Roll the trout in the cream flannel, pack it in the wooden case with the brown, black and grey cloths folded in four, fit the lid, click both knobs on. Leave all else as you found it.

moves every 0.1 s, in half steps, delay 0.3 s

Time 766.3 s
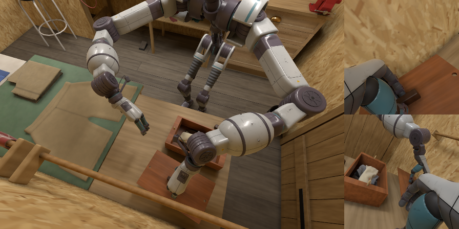C561 R462685330517597482567475430052t521522653i530594655m506594654e405650465 L505687267500600499550501587010t521457653i529427654m506426654e627634332

L525480546
L533484555502498501500e544488513
L534486562503496499500e542490514
L534490562e542490514
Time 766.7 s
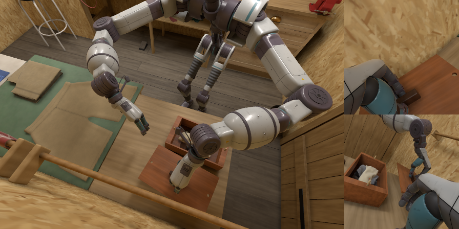C561 R461685330517597482567475430052t521522653i530594655m506594654e405651465 L508682273500600499548501588010t521457653i529427654m506426654e633632334

L533494560501498498500
L530498556503496499500
L527496553
L528498551501498498500
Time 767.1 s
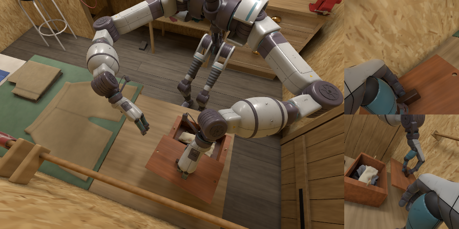C561 R462685330517597482567475430052t521522653i530594655m506594654e405651465 L516680286500600499546501589010t521457653i529427654m506426654e643630337

L528500549501498498500
L527500547502498501500
L525502546502496501500e531494514
L524502543e523494513
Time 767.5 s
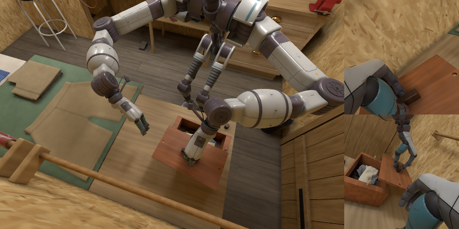C561 R462685330517597482567475430052t521522653i530594655m506594654e405651465 L523680299500600499544501590010t521457653i529427654m506426654e650631340

L522502543501498498500e525496512
L523504541e519498512
L522508538501498498500e517502511
L520502533e517500511
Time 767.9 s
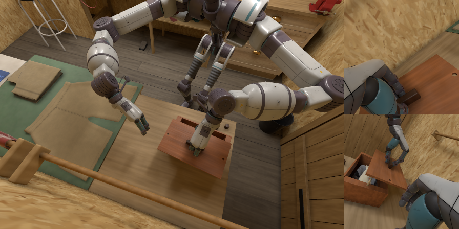C561 R462684330517597482567475430052t521522653i530594655m506594654e405650465 L528680309499600499542501591009t521457653i529427654m506426654e656630343

L518508532502498501500e515500510
L517506530e514498509
L514502525501498498500
L509502516
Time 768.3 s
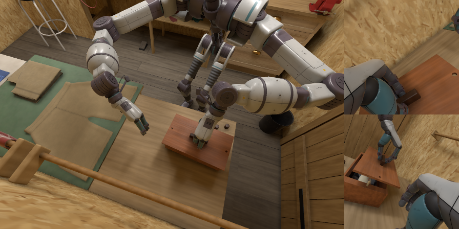C561 R462685330517597482567475430052t521522653i530594655m506594654e405650465 L532682316500600499541501591010t521457653i529427654m506426654e660630346

hold
hold
hold
hold
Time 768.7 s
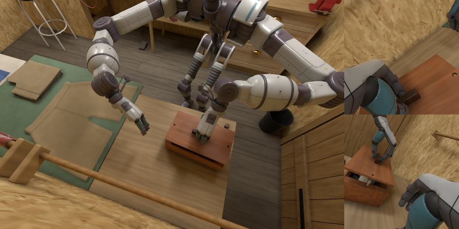C561 R462685330517597482567475430052t521522653i530594655m506594654e405650465 L535683320500600499540500592010t521457653i529427654m506426654e662630347

L500504500
L500508500499500502500
L500512500
L501512498
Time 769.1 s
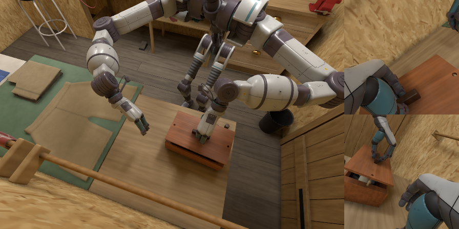C561 R462685330517597482567475430052t521522653i530594655m506594654e405650465 L535683320500600500540500592010t521457653i529427654m506426654e662630347

L501512498
L500510500
L500506500501500503500
hold
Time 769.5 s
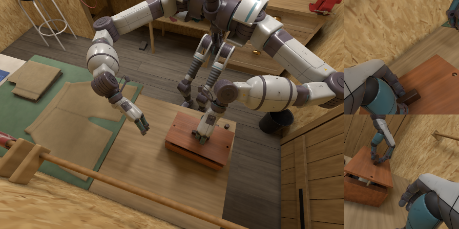C561 R462685330517597482567475430052t521522653i530594655m506594654e405650465 L535686320500600499540501592010t521457653i529427654m506426654e662631347

L502498501500500500500
hold
hold
hold
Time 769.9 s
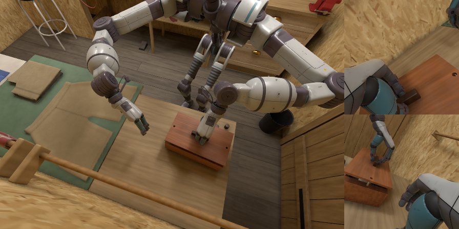C561 R462685330517597482568475430052t521522653i530594655m506594654e405650465 L535687320499600500540501592010t521457653i529427654m506426654e663631347

L500502500
L500504500
L500506500
L500506500
L500506500
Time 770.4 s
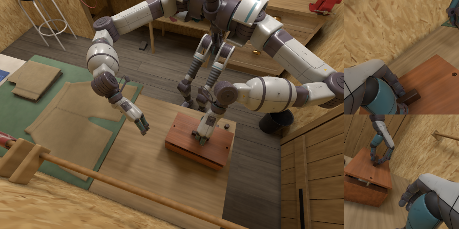C561 R462685330517597482567475430052t521522653i530594655m506594654e405650465 L535687320499600500540501592010t521457653i529427654m506426654e663631347

L500508500
L500508500
L502506501
L502506501
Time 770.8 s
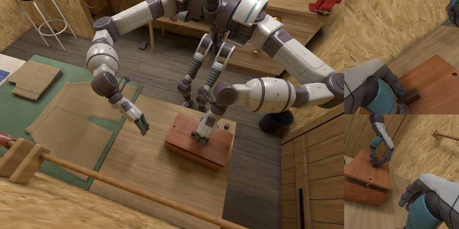C561 R462685330517597482567475430052t521522653i530594655m506594654e405650465 L535689320499600500540501592010t521457653i529427654m506426654e663632347

L500504500
L500502500
hold
hold
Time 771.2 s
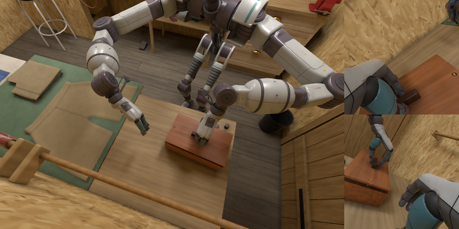C561 R462685330517597482568475430052t521522653i530594655m506594654e405650465 L535691320499600500540501592010t521457653i529427654m506426654e663632347

hold
L500500500
L500504500
L500506500
L500506500
L500506500
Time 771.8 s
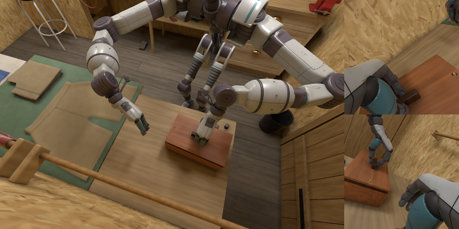C561 R462685330517597482567475430052t521522653i530594655m506594654e405650465 L535691320499600500540501592010t521457653i529427654m506426654e663633347

L500508500
L500508500
L499506502
L499506502
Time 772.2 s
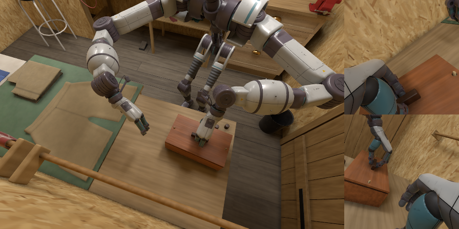C561 R462685330517597482567475430052t521522653i530594655m506594654e405650465 L535693319499600500540501592010t521457653i529427654m506426654e663633347

L500506500
hold
hold
hold
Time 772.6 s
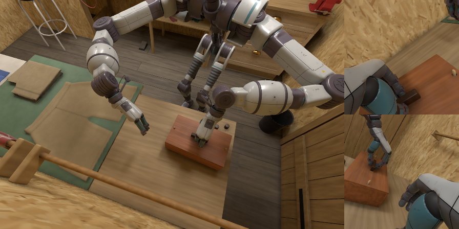C561 R462685330517597482568475430052t521522653i530594655m506594654e405650465 L535694320499600499540501592009t521457653i529427654m506426654e663634347

Lt502483494i500511496m500505498
Lt500499500i500500501m500501500
L500504500t500501500i500499500m500499500
hold
Lt500500499i500499499m500499499
Li500499500m500499500
Lt500504500i500495500m500495500
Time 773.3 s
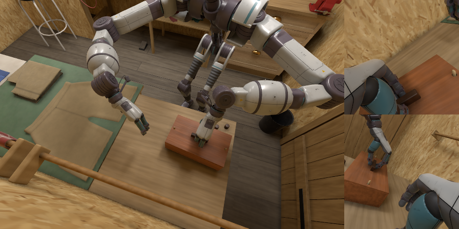C561 R462685330517597482567475430052t521522653i530594655m506594654e405650465 L535694320499600500540501592014t520459653i529425654m506425654e663634347

Lt501509500i500490500m500492500
L500504500t501512500i501486500m500491500
Lt501512500i501488500m500495500
Li501491500
Lt501505501
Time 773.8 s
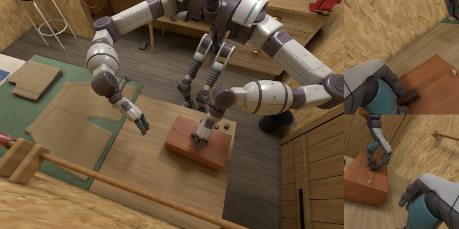C561 R462685330517597482567475430052t521522653i530594655m506594654e405650465 L535694320499600500540501592025t521465652i529419654m506418654e663634347

Lt501492500i500501500m500501500
L500502500t501479496i500512498m500505498
L500500500t503467491i499520496m500509497
Lt503471490i499519495m500509497
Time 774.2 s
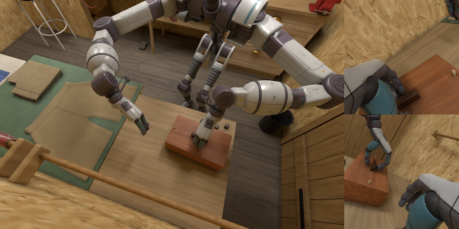C561 R462685330517597482568475430052t521522653i530594655m506594654e405650465 L535694320499600500540501592040t522473653i530410654m506415654e663634347

L501496498t499515504i500493503m500494502
Lt498520505i501491503m500492503
L500496500t498522504i501490503m500492503
Lt499507501i500497501m500498501
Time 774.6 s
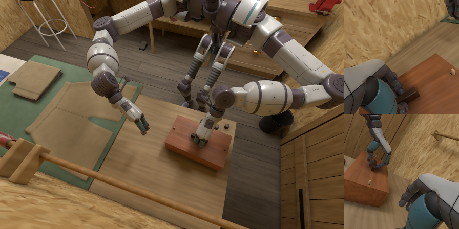C561 R462685330517597482567475430052t521522653i530594655m506594654e405650465 L535694320499600500540501592011t523454649i529422652m506422652e663634347

L500500500t500498500i500501500
hold
hold
L500480500
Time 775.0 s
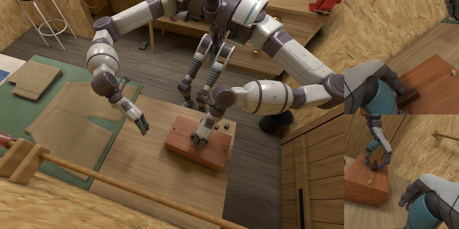C561 R462685330517597482567475430052t521522653i530594655m506594654e405650465 L535694320499600500540501592038t521472654i530414655m506414655e663634347

L498460499
L499452497e503480499
L499454497500502500500
L502462494499508502500
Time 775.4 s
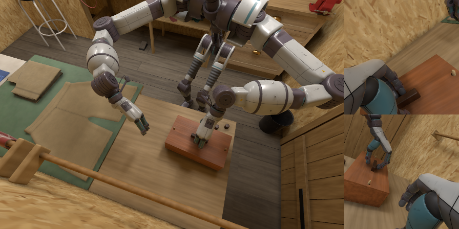C561 R462685330517597482568475430052t521522653i530594655m506594654e405650465 L535689319499600500540501592035t521470654i530415655m506414655e663633347

L506474489497516501500
L519480479497522503500
L528482470497526503500
L542482458496530505500
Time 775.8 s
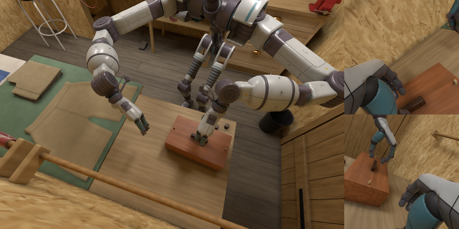C561 R461685330517597482567475430052t521522653i530594655m506594654e405650465 L535681318498600499546502589035t521470654i530415655m506414655e665629349

L551484449496532505500
L562486438495532507500
L567488431495532507500
L568490427496534505500
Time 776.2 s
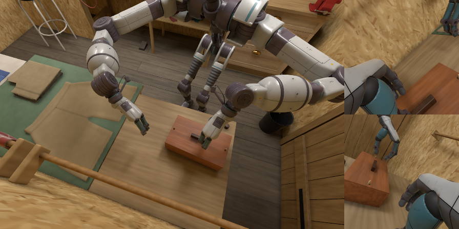C561 R462685330517597482567475430052t521522653i530594655m506594654e405650465 L542678311496600496562505579035t521470654i530415655m506414655e676628357

L568494427496534505500
L560496433495534507500
L550498440496534505500
L541502447498536506500
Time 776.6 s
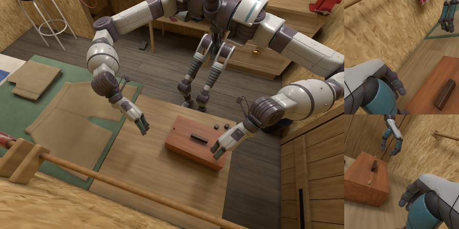C561 R462685330517597482567475430052t521522653i530594655m506594654e405650465 L558675294491599494581511557035t521470654i530415655m506414655e685626365

L536502450500536506500
L533502453500536506500
L530504456500534506500
L526504459500534504500e471502470
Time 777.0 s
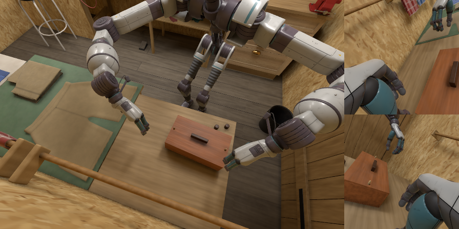C561 R462685330517597482567475430052t521522653i530594655m506594654e405650465 L566675284486599495592515537035t521470654i530415655m506414655e685627365

L524504460500534504500
L521504461500532504500
L520508465500528504500
L516506468499528504500
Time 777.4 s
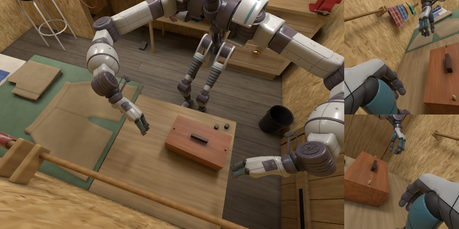C561 R462685330517597482568475430052t521522653i530594655m506594654e405650465 L573675273480598500598520508035t521470654i530415655m506414655e679628360

L515508471499526502500
L512510475501524503500
L508510478501522503500
L508508479500520500500
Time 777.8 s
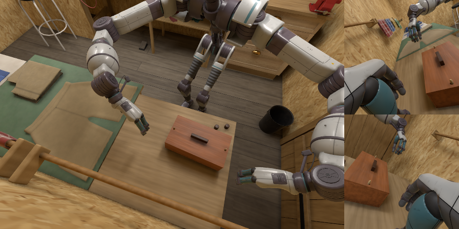C561 R462685330517597482568476430052t521522653i530594655m506594654e405650465 L577676266476597504596524487035t521470654i530415655m506414655e671630352

L506508483500518500500
L504504491
hold
hold
